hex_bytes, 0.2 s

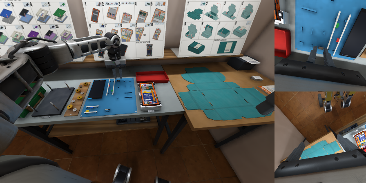R 317 160 98, 0 100 0, -97 0 26, 110. L -119 360 493, 0 100 0, -100 0 -9, 23. Base. Head 15 45. Camera 407, 0 71 71, 100 0 0

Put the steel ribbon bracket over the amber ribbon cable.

8008008008008008000007D583E86E8067F7800CA7800800800800800
